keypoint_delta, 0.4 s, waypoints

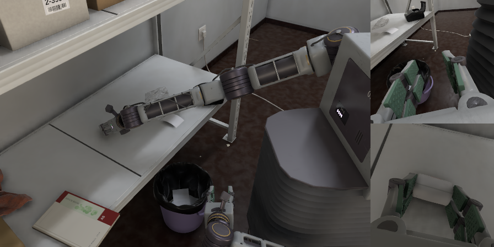R -323 878 1018, -53 64 55, 73 2 69, 64. L 115 844 629, 16 38 91, 98 -13 -11, 47. Camera 1357, 0 65 76, 100 0 0

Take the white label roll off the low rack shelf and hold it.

R517484496504501498483501488 L500500500
